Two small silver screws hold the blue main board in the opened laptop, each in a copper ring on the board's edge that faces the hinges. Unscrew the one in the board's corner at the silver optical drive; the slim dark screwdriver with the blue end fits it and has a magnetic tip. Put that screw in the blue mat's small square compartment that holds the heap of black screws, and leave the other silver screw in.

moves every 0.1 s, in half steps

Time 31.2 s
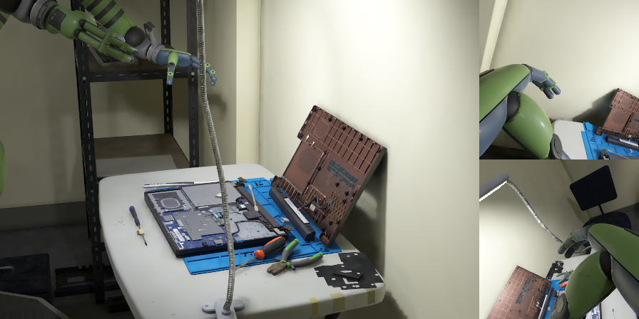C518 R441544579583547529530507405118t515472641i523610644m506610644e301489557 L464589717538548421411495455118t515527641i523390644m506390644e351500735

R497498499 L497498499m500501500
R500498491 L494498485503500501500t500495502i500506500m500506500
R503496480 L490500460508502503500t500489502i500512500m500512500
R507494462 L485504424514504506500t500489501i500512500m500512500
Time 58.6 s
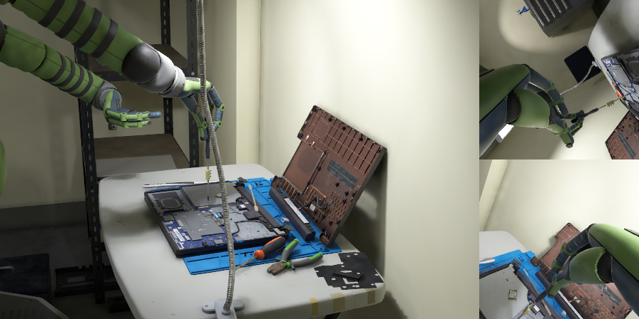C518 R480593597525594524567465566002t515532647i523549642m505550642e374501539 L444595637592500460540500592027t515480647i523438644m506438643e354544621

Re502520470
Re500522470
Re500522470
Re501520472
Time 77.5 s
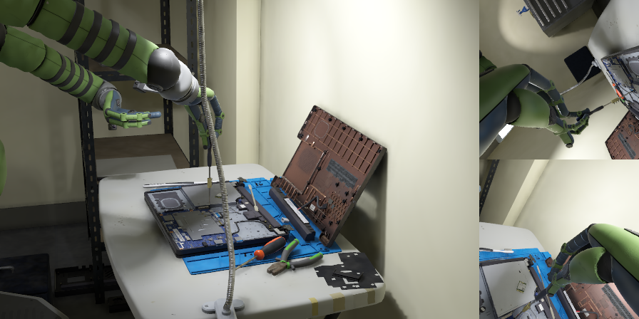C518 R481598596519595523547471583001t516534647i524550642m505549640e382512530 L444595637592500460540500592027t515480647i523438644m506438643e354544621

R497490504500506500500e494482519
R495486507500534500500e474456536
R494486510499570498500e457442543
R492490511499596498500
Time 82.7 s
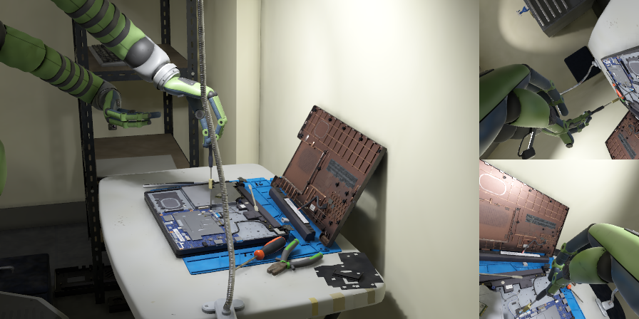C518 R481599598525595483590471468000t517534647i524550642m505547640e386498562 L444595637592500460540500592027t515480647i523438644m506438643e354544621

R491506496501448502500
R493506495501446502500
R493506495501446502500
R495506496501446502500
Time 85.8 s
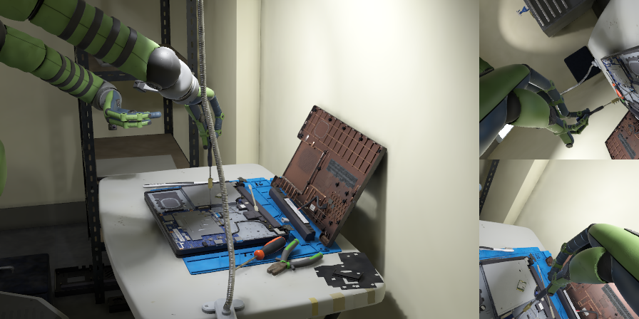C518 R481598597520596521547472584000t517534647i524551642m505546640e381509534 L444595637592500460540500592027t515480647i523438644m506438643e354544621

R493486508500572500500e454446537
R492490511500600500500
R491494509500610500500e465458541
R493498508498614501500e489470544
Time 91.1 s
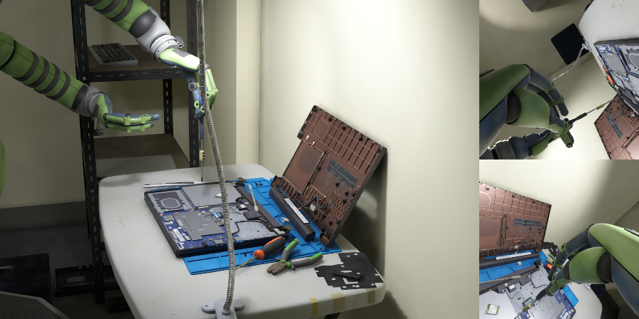C518 R476586611519596480579473446000t517534647i524551643m505546640e384494575 L445595631598500482518499598027t515480647i523438644m506438643e338539615

R485496519499452498500
R485496519499452498500
R484496517500452500500
R486496516502450499500
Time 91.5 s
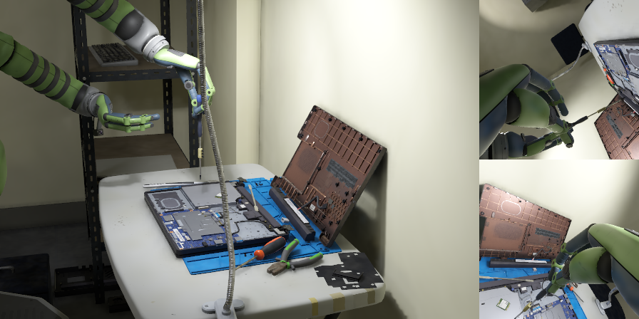C518 R474585614525596485591472469000t517534647i524551643m505546640e378492569 L445595631598500482518499598027t515480647i523438644m506438643e338539615

R486494516502450499500
R485496519500450500500
R485496519500452500500
R487496518500452500500
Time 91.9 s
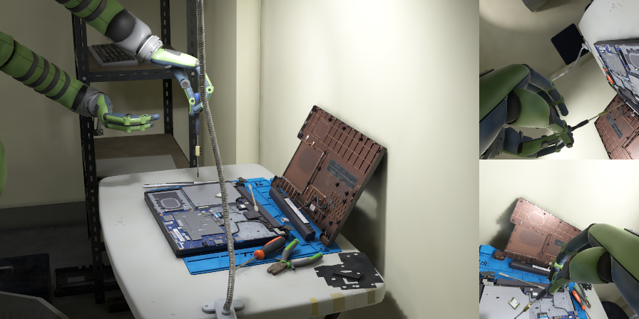C518 R473585617528596493596472495000t517534647i524551643m505546640e372490565 L445595631598500482518499598027t515480647i523438644m506438643e338539615

R486496516500452500500
R486496516502452499500
R486496516502450499500
R487496518502450499500
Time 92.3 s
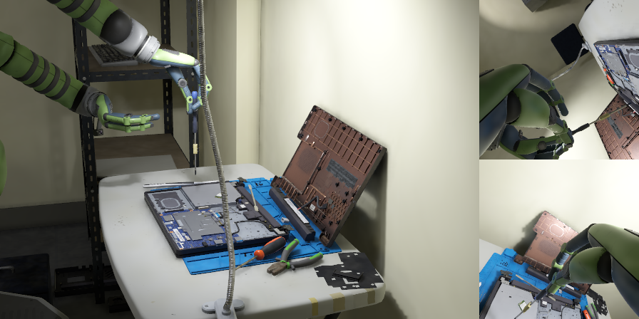C518 R471585620529596500594472520000t517534647i524551643m505546640e368489561 L445595631598500482518499598027t515480647i523438644m506438643e338539615

R489496517500450500500
R487496518500452500500
R488496515500452500500
R488494515500452500500 L500498500
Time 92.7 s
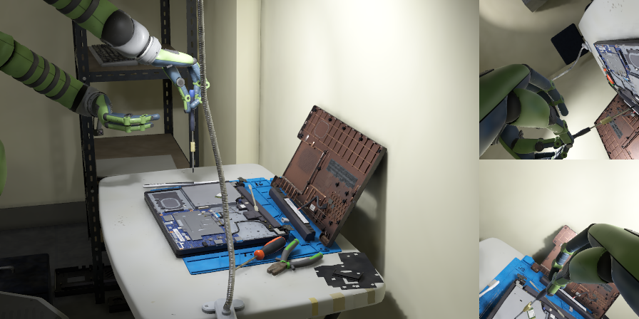C518 R469585623528596508585472545000t517534647i524551643m505546640e366489559 L445595631598500482518499598027t515480647i523438644m506438643e338539615

R490496514500458500500 L511498499
R491496514500466500500 L527498495
R493498508500478500500 L546498494
L561498491e531514508
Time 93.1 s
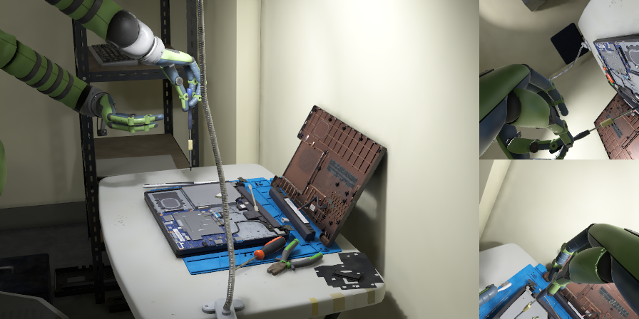C518 R468584625526596513574472561000t517534647i524551643m505546640e367489558 L449595630598500482518499598027t515480647i523438644m506438643e340539615

L569498489e537518510
L568498487e537518510
L562498490e535514511
L554498490
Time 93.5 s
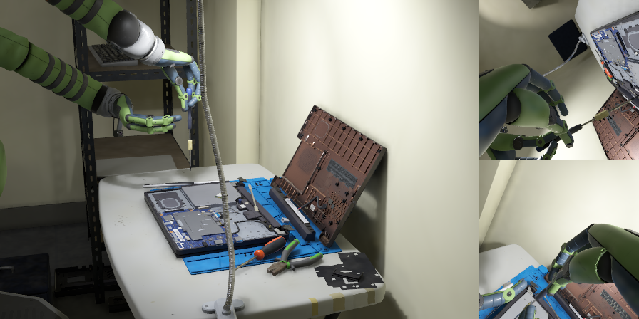C518 R468584625525596514573472563000t517534647i524551643m505546640e367490558 L460595628598500482518499598027t515480647i523438644m506438643e346542617

L542498494
L531498495
L521498498
L513498500
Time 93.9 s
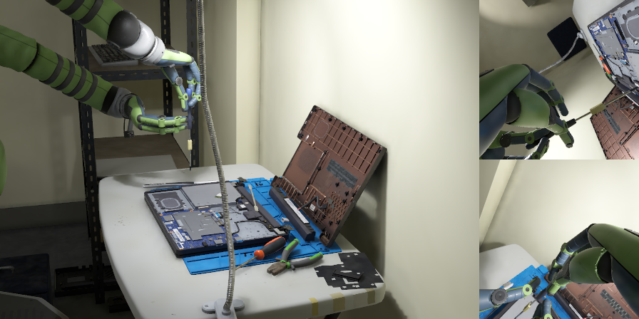C518 R468584625525596514573472563000t517534647i524551643m505546640e367490558 L466595627598500482518499598027t515480647i523438644m506438643e350543619

hold
hold
hold
Lt500498500i500504500m500502500
Lt500496500i500506500m500505500
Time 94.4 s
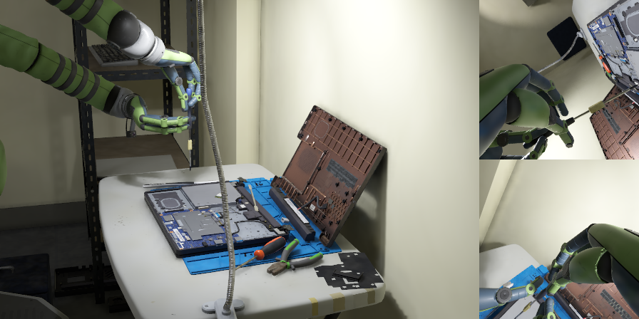C518 R468584625525596514573472563000t517534647i524551643m505546640e367490558 L467595627598500482518499598026t515480647i523439644m506438643e350543619

Lt500496500i500506500
Lt500496500i500506500m500505500
Lt500496499i500506499m500505500
Lt500496499i500506499m500505500
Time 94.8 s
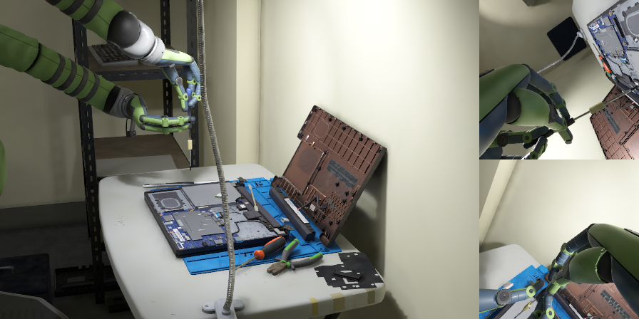C518 R468584625525596514573472563000t517534647i524551643m505546640e367490558 L467595627598500482518499598014t515474647i524447644m506445644e350543619

L498498501t500495500i499500500m500505500
Lt500499500m500505500
Lt500498500i499503499m500500499
Lt500493500i499506498m500501498
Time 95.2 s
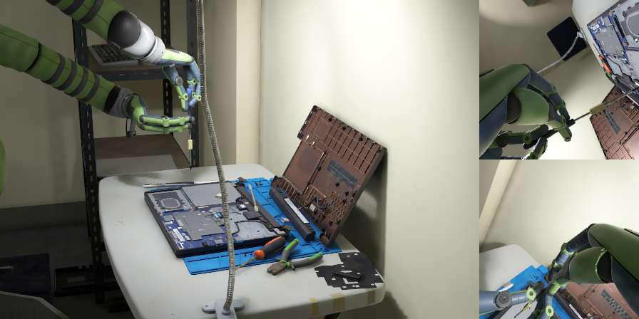C518 R468584625525596514573472563000t517534647i524551643m505546640e367490558 L467595627598500482518499598009t515472646i523448644m506448644e350543619

Lt501489500i499507498m500502498
Lt501488500i499507498m500503499
Li499507497
Lm500504499
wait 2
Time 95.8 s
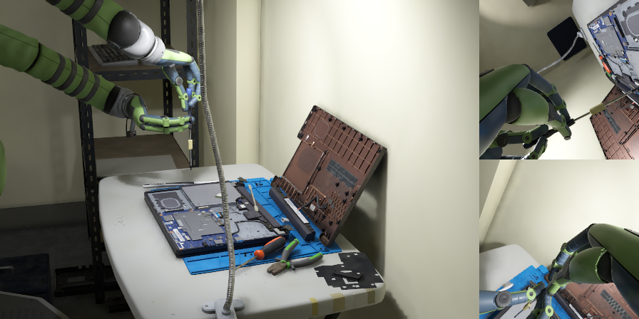C518 R468584625525596514573472563000t517535647i524551643m505546640e367490558 L467595627598500482518500598006t515470647i523449644m506448644e350543619

Rt500507499i498494497m500497498
Rt500499500i500499500m500499500
Ri500501500m500501500
Rt500499501i500501500m500502500
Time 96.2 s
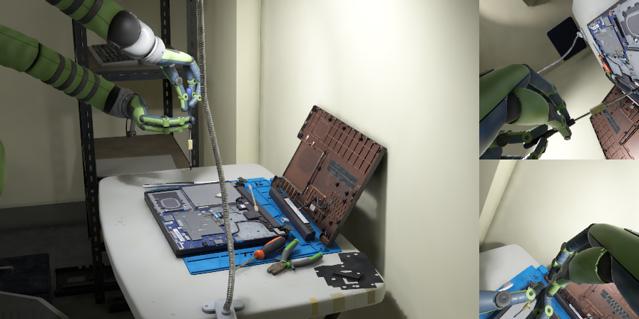C518 R468584625525596514573472563002t517533647i525553643m505547640e367490558 L467595627598500482518500598006t515470647i523449644m506448644e350543619

Rt500498500i500502499m500503499
Rt500497500i500502499
Rt499489500i500508500m500512502
Rt498489500i499511501m501515503
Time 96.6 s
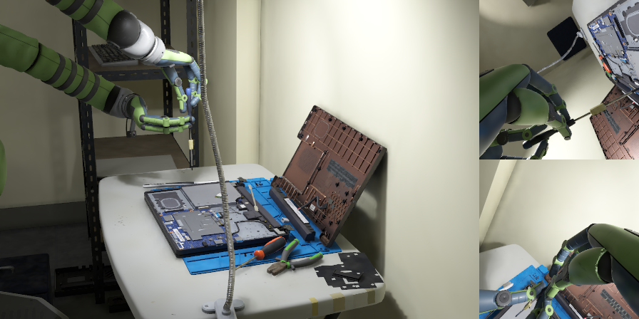C518 R468584625525596514573472563017t517526647i525560643m505556641e367490558 L467595627598500482518500598006t515470647i523449644m506448644e350543619

Rt498491500i498508501m502516504
Ri499502501m501506502
Rm500500501
Rt500499499i500498500m500497500
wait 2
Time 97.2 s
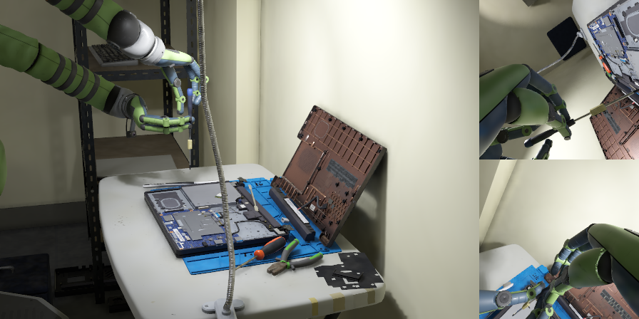C518 R468584625525596514573472563029t515520647i523563644m506563644e367490558 L467595627598500482518499598006t515470647i523449644m506448644e350543619

hold
hold
R501494502508500503500e504504495
R504492500515500503500
R510490497522500504500
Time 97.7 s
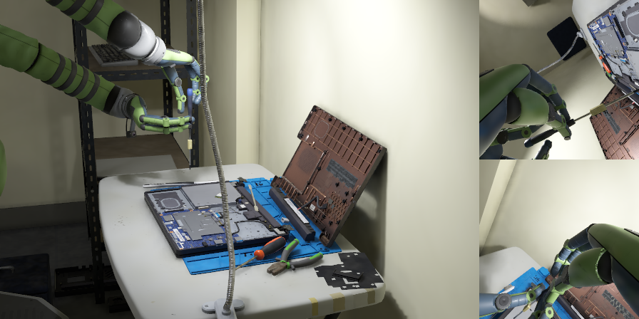C518 R468584626524595518573470561028t515520647i523563644m506563644e367490557 L467595627598500482518499598006t515470647i523449644m506448644e350543619

R511490494524500503500e509508486
hold
hold
R500496500504500500500
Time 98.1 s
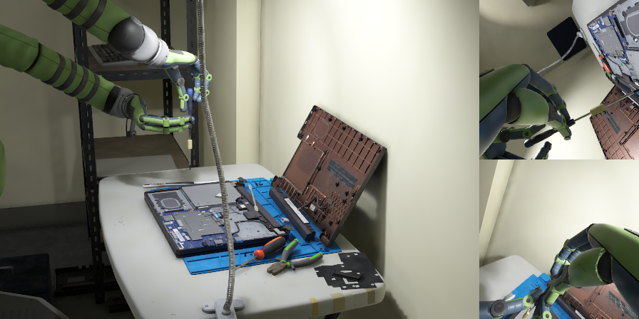C518 R470583625523594527574465558028t515520647i523563644m506563644e368491555 L467595627598500482518499598006t515470647i523449644m506448644e350543619

hold
hold
hold
Rt500505500i500495500m500494500
Ri500490500m500489500
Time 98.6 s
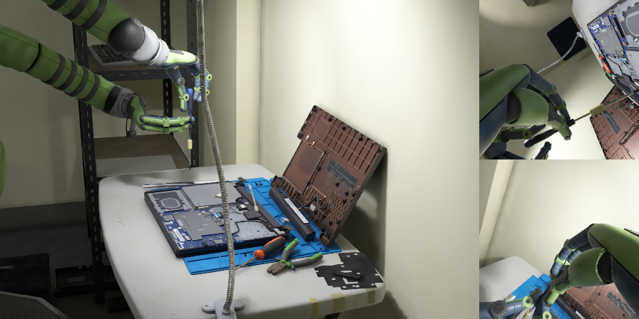C518 R470583625523593528573465558028t515520647i523563644m506563644e368491555 L467595627598500482518499598006t515470647i523449644m506448644e350543619

Rt500505500i500495500m500495500 Lt502490499i499506498m500503498
Rt500505500i500495500m500496500
Rt500505500m500498500
Rt500505500i499496499m500497499
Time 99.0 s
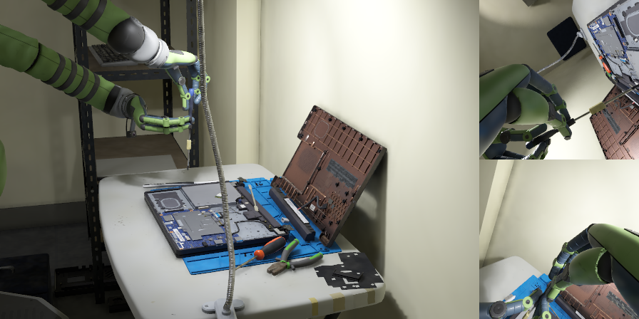C518 R470583625523593528573465558012t515527647i523554644m506554644e368491555 L467595627598500482518499598006t515470646i524448644m506449643e350543619

Rt500511500i498493497m500496498
Rt500506500i499495498m500498499
Rm500498500
hold
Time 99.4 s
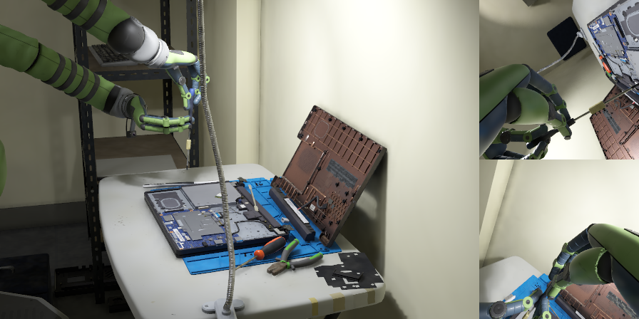C518 R470583625523593528573465558008t515530647i523553644m506552643e368491555 L467595627598500482518499598006t515469646i524448644m506449643e350543619

Rt501505499i499495498m500497499
Rt501505500
Rt501504500i499496499m500498499
Rt501502500i500497499
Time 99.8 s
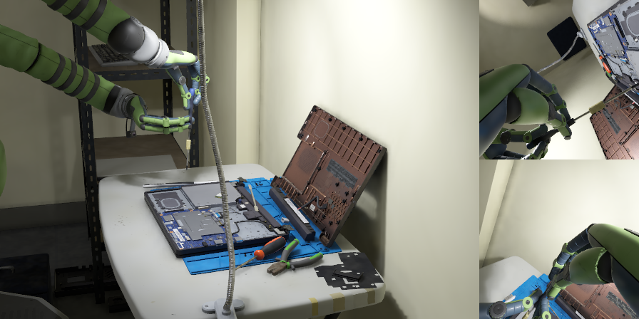C518 R470583625523593528573465558008t515529647i523553644m506551643e368491555 L467595627598500482518499598006t515469646i524448644m506449643e350543619

Rt500501500i500498500m500499500
Rt500501500i500499500m500499500
Rt499500500i499500500m500501500
Rt500499500i500501499
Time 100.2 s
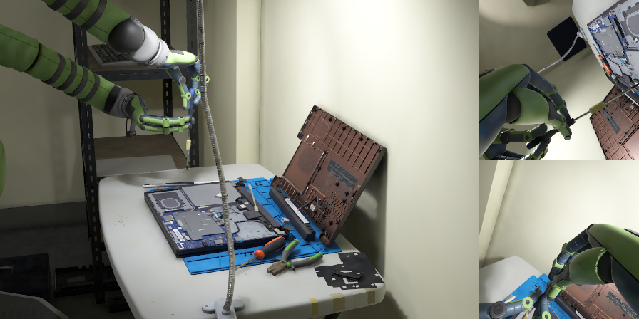C518 R470583625523593528573465558010t515528647i523554644m506552644e368491555 L467595627598500482518499598006t515469646i524448644m506449643e350543619

Rt500498500i500502499m500502499
Ri500503500m500503500
Rt500497500i500504500m500504500
Ri500502500
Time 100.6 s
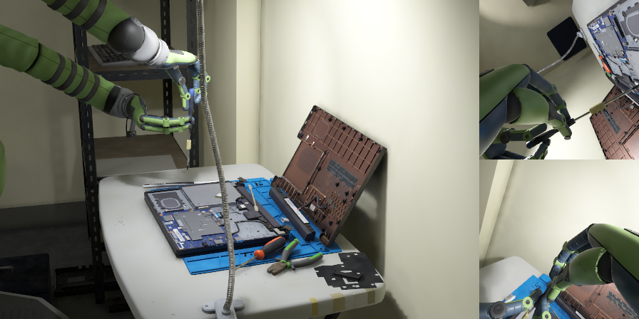C518 R470583625523593528573465558017t515525647i523558644m506556643e368491555 L467595627598500482518499598006t515469646i524448644m506448643e350543619

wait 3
Rm500501500
hold
Rm500501500
Rt500499500
Ri500501500 Li498507497m500502499
hold
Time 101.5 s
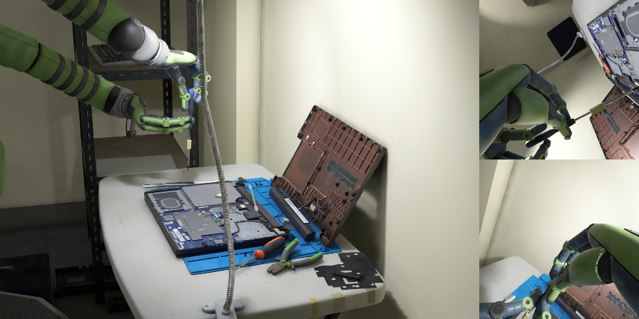C518 R470583625523593528573465558019t515524647i523558644m506558643e368491555 L467595627598500482518499598006t515469646i523448644m506448643e350543619

hold
R496496505
hold
hold
R496498502
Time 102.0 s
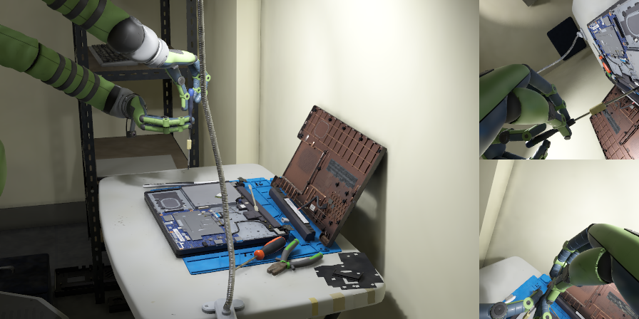C518 R469583626523593528573465558020t515524647i523559644m506558643e368491555 L467595627598500482518499598006t515469646i523448644m506448643e350543619

hold
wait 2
Rt500505499i500496500m500496500
hold
Rt500504500i500495500m500496500
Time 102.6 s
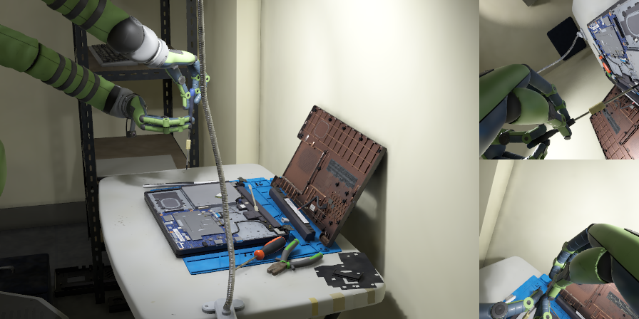C518 R469583626523593528573465558011t515529646i523555644m506555644e368491555 L467595627598500482518499598006t515469646i523448644m506448643e350543619

Rt500502500i500498499m500499499
Rt500507500i499497498m500498499
Rt501511500i499496498
Rt501509500i499497499m500497499
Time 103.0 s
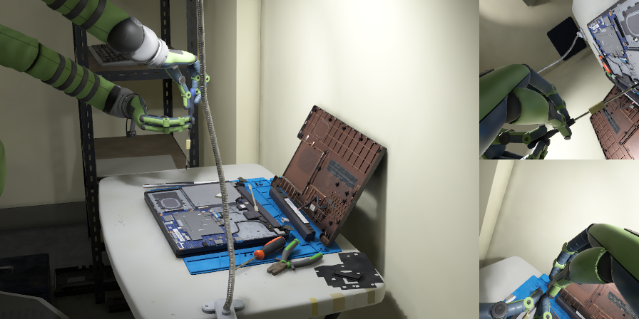C518 R469583626523593528573465558007t515531646i523552642m506555644e368491555 L467595627598500482518499598006t515469646i523448644m506448643e350543619

Ri499497500m499495499
Rt500505500i500498500m499496499
Rt500503500i500499500
Rt500503500i500501500m500498499
Rt500502500
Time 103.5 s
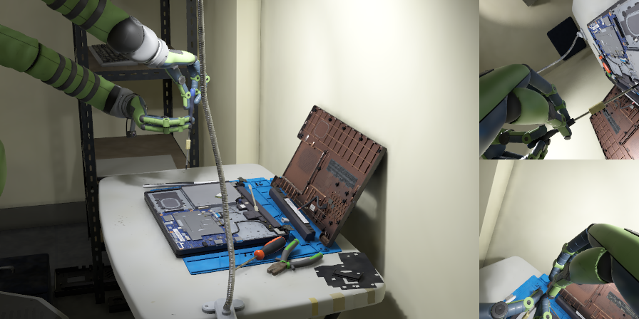C518 R469583626523593528573465558007t515531647i523552643m506554644e368491555 L467595627598500482518499598006t515469646i523449644m506448643e350543619

hold
Rt500501500i500499500m500499500
R501498502t500499500i500499500m500501500
Rt500499500i500501500
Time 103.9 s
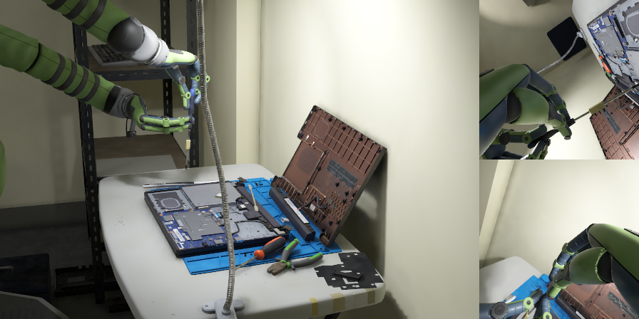C518 R469583626523593528573465558009t515529647i522552643m506555644e368491555 L467595627598500482518499598006t515469646i523448644m506448643e350543619

Rt500498500i500502500m500502500
Rt500498500i500503500m500503500
Rt500498500
Rt500498500
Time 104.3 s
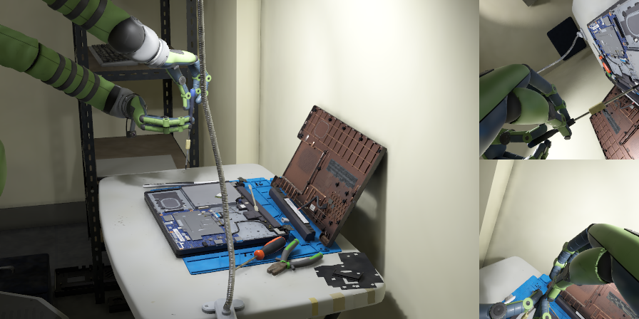C518 R470583626523593528573465558014t515527647i522555643m506558644e368491555 L467595627598500482518499598006t515469646i523449644m506448643e350543619

hold
hold
Rt500503500i501498501m500495500
Rt501506500i500499500m500497499
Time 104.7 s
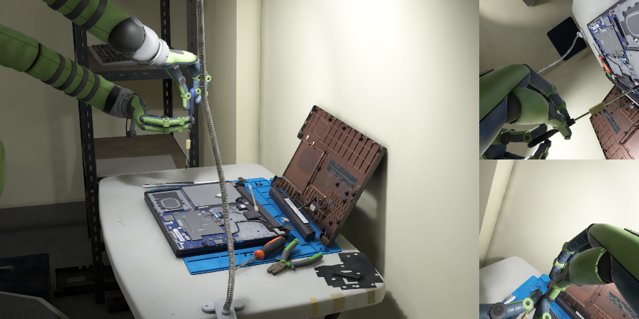C518 R470583626523593528573465558014t515527647i523555643m506557644e368491555 L467595627598500482518499598006t515469646i523449644m506448643e350543619

Rt500501500i500500501
Rt500503500i500498499m500498499 Lm500501500
Rt501508500i499495498m500496499
Rt501513499i499492497m500495498
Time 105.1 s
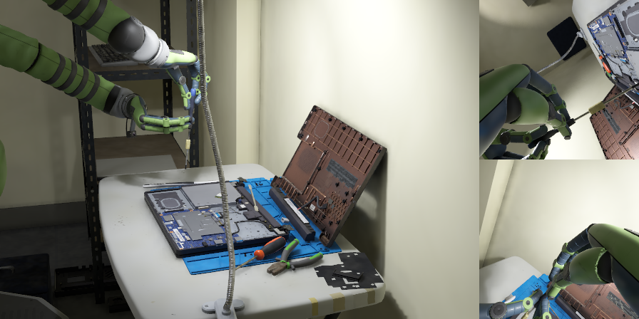C518 R470583626523593528573465558007t515530647i522551642m506554643e368491555 L467595627598500482518499598006t515469646i523449644m506448643e350543619

Ri499495498 Lt501489500i499509497m500503500
Rm500495498
Rt500504500i500500501m500497499
Rt500502500i500501501
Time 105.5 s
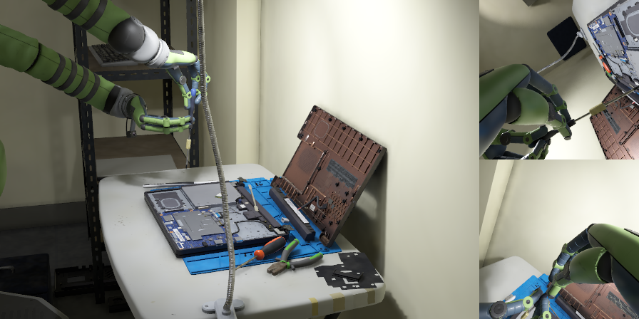C518 R470583626523593528574465558006t515531646i523550643m506554644e368491555 L467595627598500482518500598005t515470647i524450644m506449644e350543619

Rt500501500m500498499
Rt500501500i500500499m500499500
Rt500501500m500501500
Rt500499500i500501499
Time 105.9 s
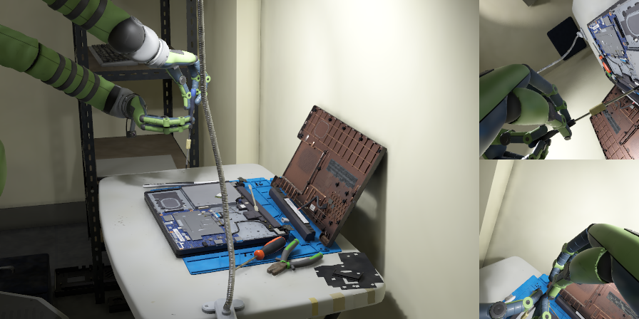C518 R470583626523593528573465558008t515530646i523551642m506555644e368491555 L467595627598500482518500598005t515470647i524450644m506449644e350543619

Ri500502500m500502500
Rt500498500i500503500m500503499
Rt500493501i500505501m500505500
Rt500493500i500505501
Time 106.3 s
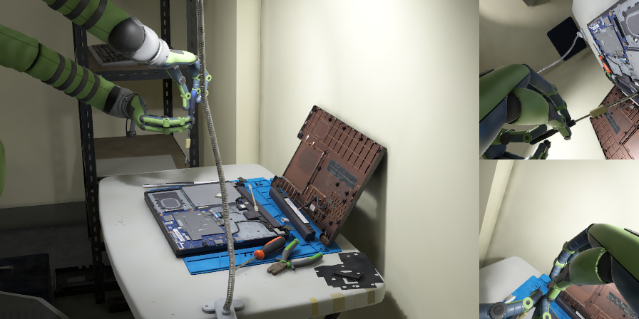C518 R470583626523593528573465558018t515525647i522555642m506559643e368491555 L467595627598500482518499598005t515470647i524450644m506449644e350543619

Ri500504501m500501500
Rt500499500i501503501
Lt503488499i498507497m500503498
hold
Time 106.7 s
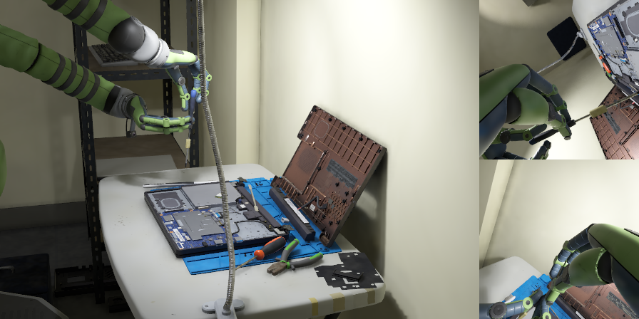C518 R470583626523593528573465558022t515523647i523559644m506560643e368491555 L467595627598500482518499598005t515470646i524450644m506449644e350543619

hold
Rt500496500i500504500m500504500
hold
hold
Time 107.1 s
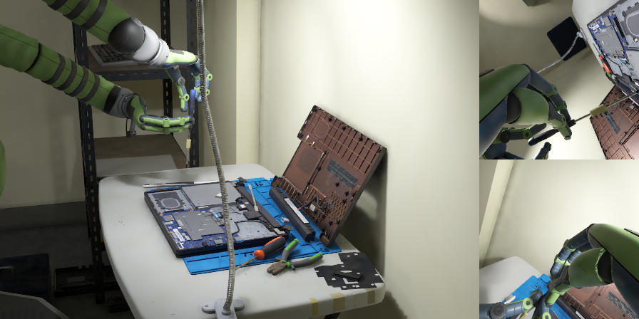C518 R470583626523593528573465558029t514519647i523563644m506563643e368491555 L467595627598500482518499598005t516470646i524450644m507449644e350543619

hold
R497498499501500502500
R499498498505500504500
R502500495509500509500
R503502494513500511500
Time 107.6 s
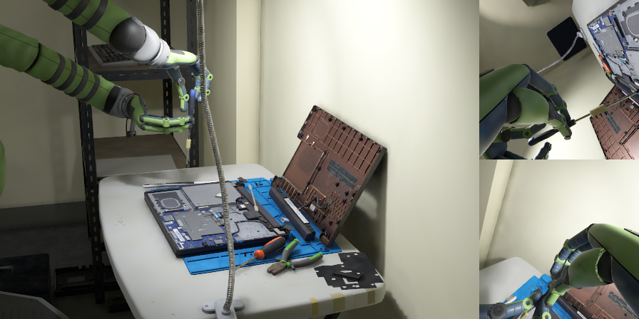C518 R470583625521593529574465557029t514519647i523563644m506564643e368491555 L467595627598500482518499598005t516470646i524450644m507449644e350543619

R504502491513500511500
R503502492511500512500
R503500492509500509500
R500500496505500506500
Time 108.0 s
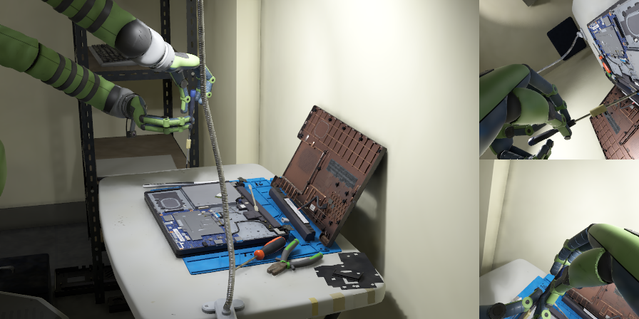C518 R470583624515592536576467555029t514519647i523563644m506564643e370492555 L467595627598500482518499598005t516470646i524450644m507449644e350543619

hold
hold
hold
hold
R498496505496500497500
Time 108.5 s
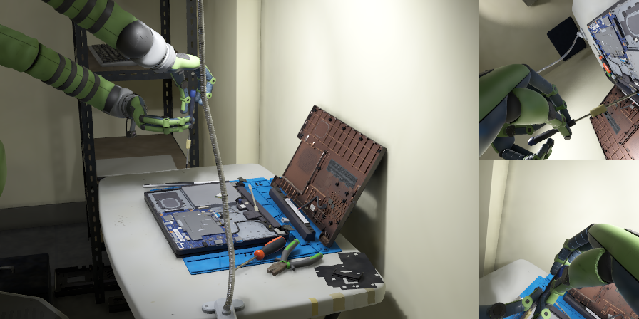C518 R470584624514592537577467555029t514519647i523563644m506564643e371492555 L467595627598500482518499598005t516470646i524450644m507449644e350543619

R497496508494500497500
hold
R497496506496500497500
hold
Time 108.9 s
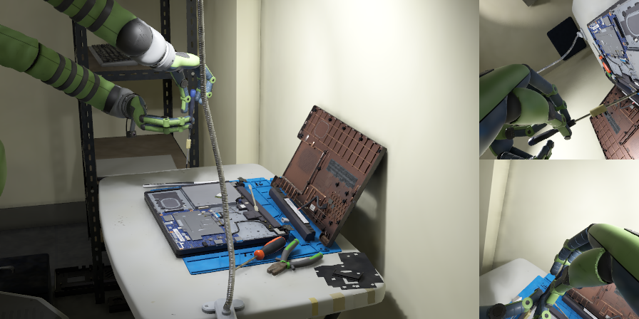C518 R471583625515593534576467556029t514519647i523563644m506564643e370492556 L467595627598500482518499598005t516470646i524450644m507449644e350543619

hold
hold
Rt500502500i500498500m500498500
Rt500508499i500492500m500492500
Rt500502500i499499500m501500500
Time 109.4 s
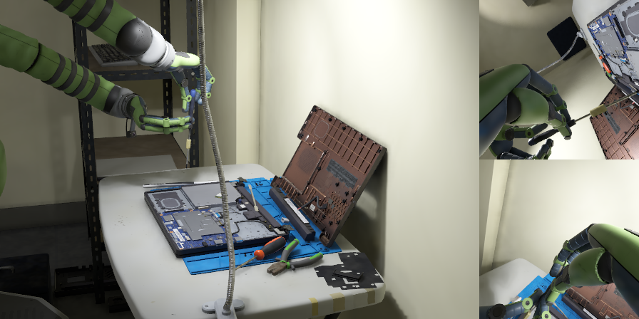C518 R471583625515593534576467556019t515524646i523558644m506559643e370492556 L467595627598500482518499598005t516470646i524450644m507449644e350543619

Rt501513501i499493498m500497499
Rt500504500i500496500m500496500
Rm500496500
Rt500495499i500498501m500496501
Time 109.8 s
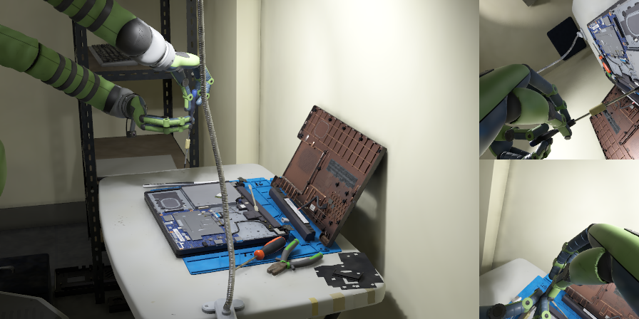C518 R471583625515593534576467556012t515528647i523554644m506556643e370492556 L467595627598500482518499598005t516470646i524450644m507449644e350543619

Rt500505500i499497499m500499500
Rt501517499i498491496m500496498
Rt501519499i498491496m500496498
Rt501509499i500496498
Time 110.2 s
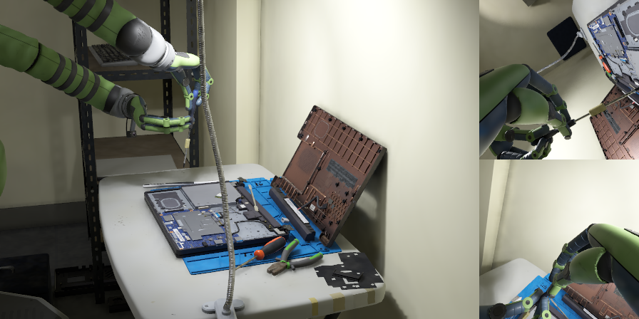C518 R470583625515593534576467556005t514532646i522550642m506555643e370492556 L467595627598500482518499598005t516469646i524450644m507449644e350543619

Ri500496499m500496499
Rt501506500i500498500m500497499
Rt501504500i500499500
Rt500502500i499500500m500498499
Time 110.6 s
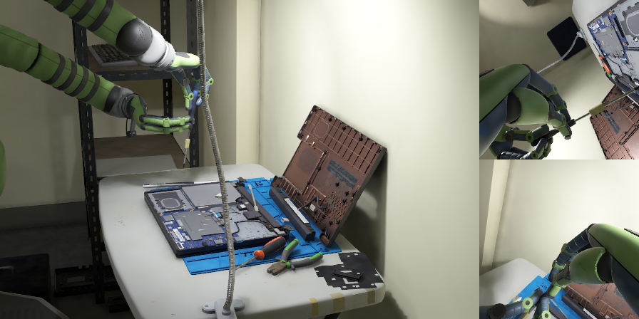C518 R471583625515593534576467556006t515531646i523550643m506555644e370492556 L467595627598500482518499598005t516469646i524450644m507449644e350543619

Rt500501500i500501500
hold
Rt503516499i498486493m499486492
Rt503517499
hold
